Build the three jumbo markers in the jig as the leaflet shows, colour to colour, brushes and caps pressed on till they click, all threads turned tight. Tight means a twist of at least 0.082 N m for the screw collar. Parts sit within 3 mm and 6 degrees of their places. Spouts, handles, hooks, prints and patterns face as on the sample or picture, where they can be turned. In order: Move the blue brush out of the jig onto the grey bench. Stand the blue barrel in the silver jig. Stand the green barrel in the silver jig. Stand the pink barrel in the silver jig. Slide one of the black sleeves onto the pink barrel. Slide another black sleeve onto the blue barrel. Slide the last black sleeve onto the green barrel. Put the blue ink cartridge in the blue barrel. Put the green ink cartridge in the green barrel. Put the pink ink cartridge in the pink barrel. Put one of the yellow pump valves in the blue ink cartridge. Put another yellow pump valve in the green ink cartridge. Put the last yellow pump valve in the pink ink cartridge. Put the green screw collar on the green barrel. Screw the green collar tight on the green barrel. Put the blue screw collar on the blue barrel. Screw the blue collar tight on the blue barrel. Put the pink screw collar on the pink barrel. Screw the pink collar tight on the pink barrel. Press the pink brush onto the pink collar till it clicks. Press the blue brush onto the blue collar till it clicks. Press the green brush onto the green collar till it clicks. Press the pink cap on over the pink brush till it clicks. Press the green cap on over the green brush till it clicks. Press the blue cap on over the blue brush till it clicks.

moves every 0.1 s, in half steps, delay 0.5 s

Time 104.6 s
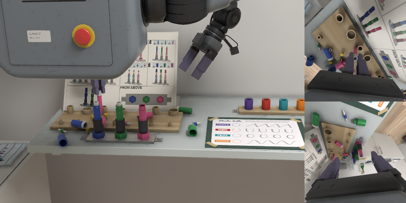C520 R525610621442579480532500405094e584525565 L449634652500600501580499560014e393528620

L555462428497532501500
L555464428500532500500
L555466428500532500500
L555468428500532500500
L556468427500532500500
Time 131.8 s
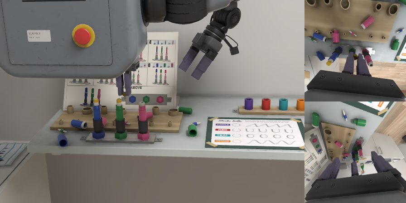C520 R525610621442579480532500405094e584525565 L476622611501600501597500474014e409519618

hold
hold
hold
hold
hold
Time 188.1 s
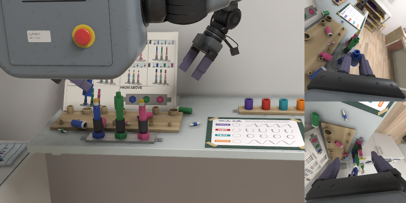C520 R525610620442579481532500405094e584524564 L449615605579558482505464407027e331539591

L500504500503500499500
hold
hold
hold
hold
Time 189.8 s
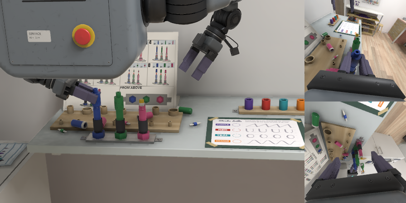C520 R525610620442579481532500405094e584524565 L454624607590541487486499401027e334548593

hold
hold
hold
hold
hold
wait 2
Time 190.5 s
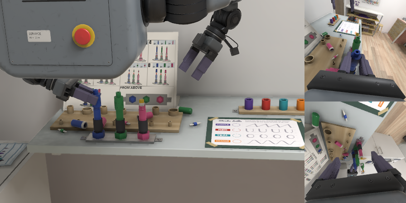C520 R525610620442579481532500405094e584524565 L454624607590541486485499401027e334549593

hold
L500502500502500514500
L500504500506500531500
L502506501507500543500
L501508498506498549500
L498508499506496553500e555448552
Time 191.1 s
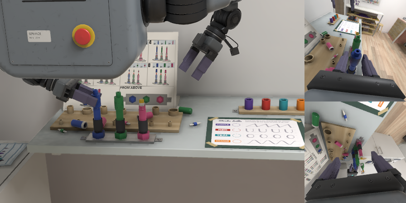C520 R525610620442579481532500405094e584524565 L454625607590541486486499401042e334549593

Re497496501 L496506500506492558500e581440564
L497504503505482562500
L496504500503474561500
L496500500500462557500
L495500502495448553500
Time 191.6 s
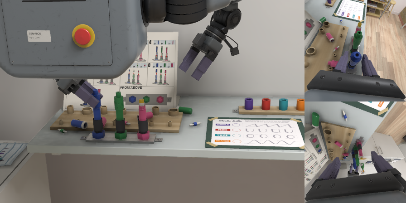C520 R525610620442579481532500405094e584524565 L454627606570571490487499401042e339542599

L496500500488432545500e623472525
L496500498486420535500
L499500497491410520500
L500500496495400506500
L499500497498396499500e493516501
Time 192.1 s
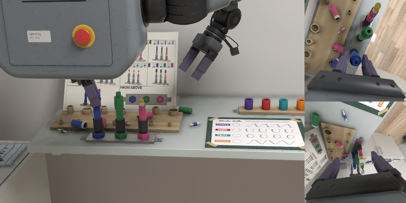C520 R525610620442579480532500405094e584523565 L452627607528596502508499400042e368526616

L500500500500398500500
L500502500500398500500
L502502501500396500500
L500500500500396500500e495508502
L500500500501396498500e503488499
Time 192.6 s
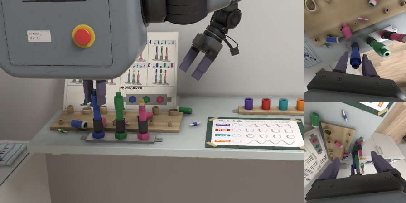C520 R525610620442579481532500405094e584523565 L452627607501600500583500445042e387525620

L500500500500398500500
L500500500498398499500e500506500
L500500500498396499500e500494500
L500500500500400500500e502490501
L500500500500416500500
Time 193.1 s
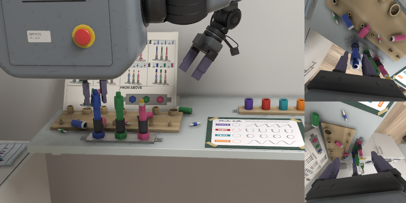C520 R525610620442579481532500405094e584523565 L452627607501600501592499540042e386529620

L500500500500434500480
L500500500500464500500
L500500500500488500500
hold
hold
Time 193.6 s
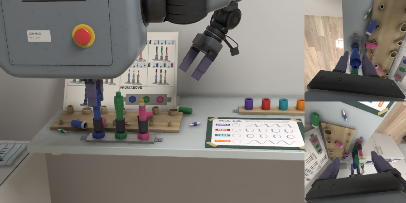C520 R525610620442579481532500405094e584523565 L452627607500600501520499598042e386528620

hold
hold
hold
L500500500500500500492
hold
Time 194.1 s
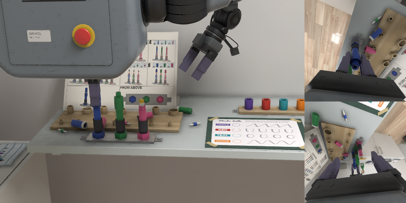C520 R525610620442579481532500405094e584523565 L452627607500600501496499600028e386530620

hold
L500500500500522500500e507490499
L500500500500548500500
L500502500500574500500
L500502500500596500500
L500502500500606500500e512478497
L501502498500608500500
L499502497500608500500
L499502497500606500500
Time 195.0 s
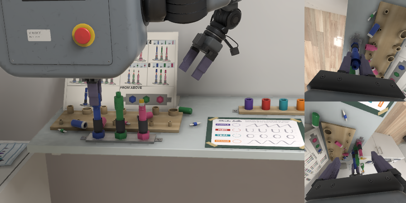C520 R525610620442579481532500405094e584523565 L452627607500600501514499599027e386528620

L501502498499608502500e517478497
L501502498499608502500
L499502497499608502500
L498502499500608500500e513480495
L498502499499608502500
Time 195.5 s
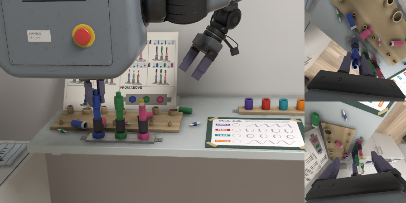C520 R525610620442579481532500405094e584523565 L452627607500600501591499542027e388523620

L498502499499606502500
L498502499499606502500e516476494
L498502499500608500500
L498502499502608501500
L500502500501606503500
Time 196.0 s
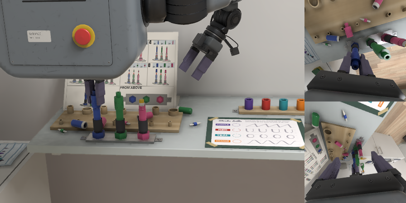C520 R525610620442579481532500405094e584523565 L452627607501600501576500435027e391517619

L500502500501608503500e521472492
L500502500500608500500
L500502500500608500500e508490497
L500502500500602500500e502502501
L500502500500582500500
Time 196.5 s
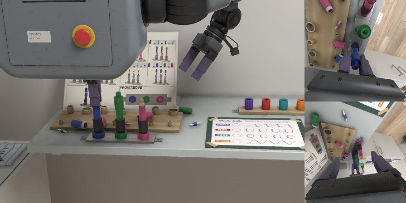C520 R525610620442579481532500405094e584523565 L452628607501600501483501401027e395511617

L500502500500558500500
L500502500502532501500
hold
L502500501500500500500
hold
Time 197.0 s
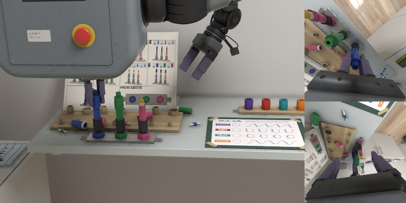C520 R525610620442579481532500405094e584523565 L452628607500600500408500460027e398507616

hold
L500500500500500500512
hold
hold
hold
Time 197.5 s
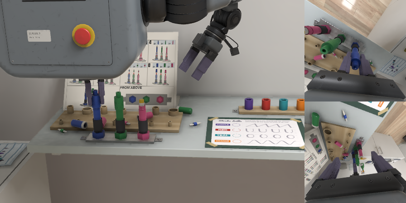C520 R525610620442579481532500405094e584523565 L452628607500600500402500480027e399505615

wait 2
L500502500500472500500
L500502500500442500500
L500500500500420500500
L502500501500402500500
L500500500498396499500
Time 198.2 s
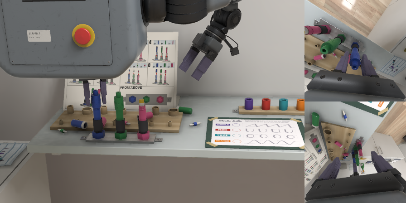C520 R525610620442579481532500405094e584523565 L452628607500600500402500480039e399505615

L500500500500394500500e484520506
L500500500500394500500
L500500500500396500500
L500500500500396500500
L500500500500394500500e489518504
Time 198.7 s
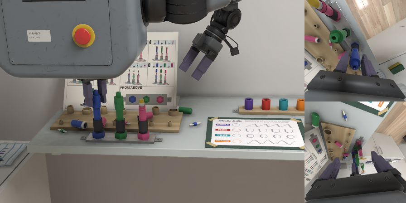C520 R525610620442579481532500405094e584523565 L452628607500600500430500429039e396510617

L500500500500394500500
L502500501500394500500
L500502500500394500500
L500500500500394500500e495518502
L500500500500396500500
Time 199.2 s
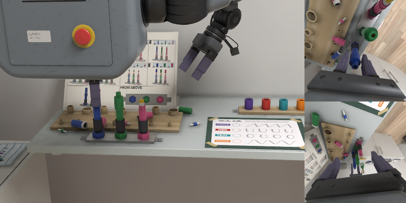C520 R525610620442579481532500405094e584523565 L452628607500600500524500403039e391517619

L500500500500396500500
L498500499500394500500e493518501
L500500500500394500500
L500500500500396500500
L500500500500394500500
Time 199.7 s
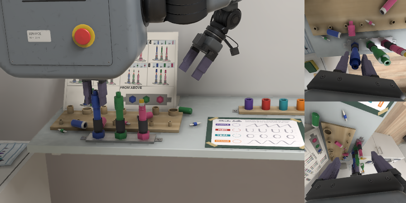C520 R525610620442579481532500405094e584523565 L452628607501600500592499461039e389522620

L500500500500394500500e497514501
L500500500500398500500e502488501
L500500500500412500500e504486500
L500500500500432500482
L500500500500462500500
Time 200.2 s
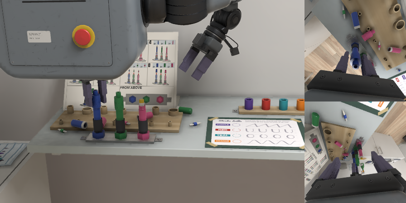C520 R525610620442579481532500405094e584523565 L452628607500600501576499565039e386528620

hold
L500500500
hold
hold
hold
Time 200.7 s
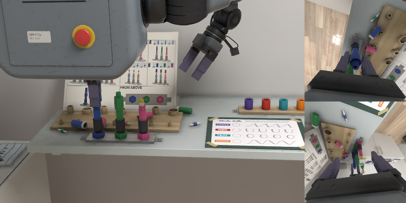C520 R525610620442579481532500405094e584523565 L452628607500600501499499600039e387529620

L500500500500500500493
L500500500500500500504
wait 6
L500500500500522500500
L500502500500548500500e507488499
L500502500500574500500
L500502500500596500500
L500502500500604500500e510480498
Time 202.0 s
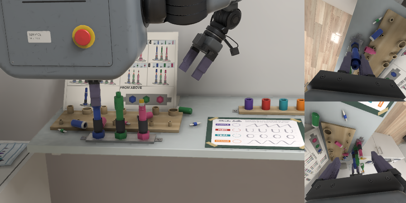C520 R525610620442579481532500405094e584523564 L452628607500600501494499600027e387529620

L500502500499606502500
L501502498500608500500
L501502498500608500500
L501502498500608500500e512476497
L500502500500608500500
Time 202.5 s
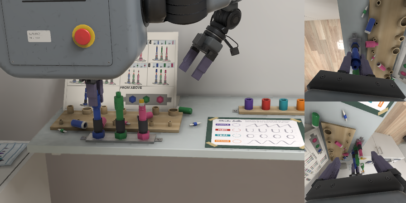C520 R525610620442579481532500405094e584523565 L452628607500600501546499589027e387526620

L500502500500606500500
L501502498500606500500e513478495
L501502498500608500500
L500502500500608500500
L500502500500608500500
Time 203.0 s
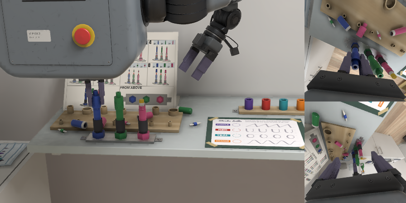C520 R525610620442579481532500405094e584523565 L452628607500600501600500505027e390520619

L500502500500608500500e519474493
L501502498500606500500
L501502498500606500500
L500502500500608500500
L500502500500608500500e509490495
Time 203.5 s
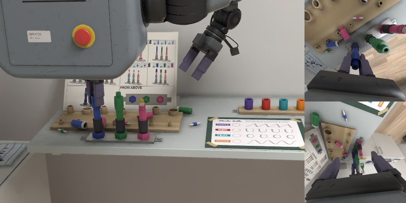C520 R525610620442579481532500405094e584523565 L452628607500600500556500417027e394514618

L500502500500606500500e503498499
L501502498500602500500
L503502499500584500500
L502502501500558500500
L500502500501530498500
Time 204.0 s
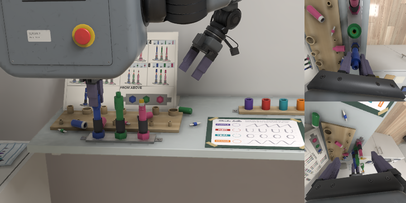C520 R525610620442579481532500405094e584523565 L452628607500600500457500410027e398508616

L500502500501510498500
hold
hold
L503502499500498500512
hold
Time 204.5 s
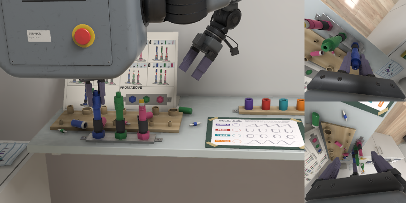C520 R525610620442579481532500405094e584523565 L452628607500600500404500472027e400505615

hold
hold
hold
hold
L499498502
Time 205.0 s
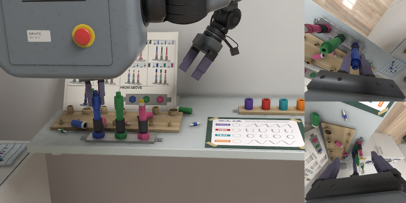C520 R525610620442579481532500405094e584523565 L452628607500600500403500477027e400505615

hold
hold
hold
L500500500500474500500
L498498499497444501500
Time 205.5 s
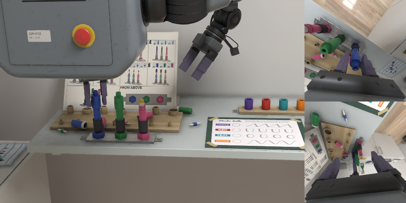C520 R525610620442579481532500405094e584523565 L452628607500600500403500476039e401505615

L498498499498420499500
L500500500500402500500
L500502500500396500500e486520507
L500502500500396500500
L500500500500396500500
L500500500500396500500
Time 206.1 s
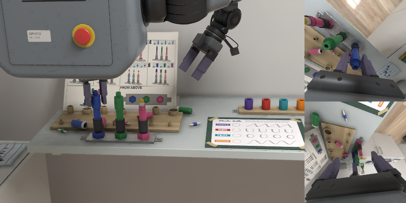C520 R525610620442579481532500405094e584523565 L452628607500600499410500457039e399507616

L500500500500396500500e489520504
L500500500500396500500
L500500500500394500500
L500500500500394500500
L502500501500396500500e489518504
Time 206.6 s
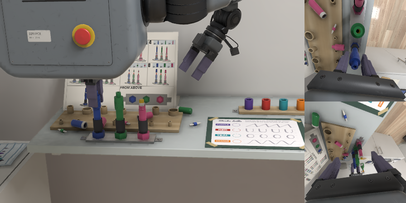C520 R525610620442579481532500405094e584523565 L452628607500600499476500403039e394513618

L500500500500396500500
L500500500500396500500
L501500498500396500500e492518503
L500500500500394500500
L500500500500396500500
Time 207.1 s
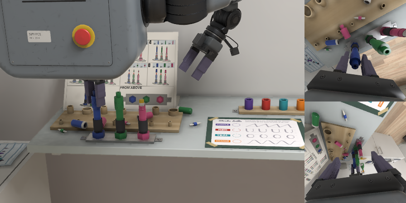C520 R525610620442579481532500405094e584523565 L452628607501600500570499428039e390520619

L500502500498396499500e493516501
L500500500498396499500
L500500500499396502500
L500500500499398502500
L500500500500412500500e500496500
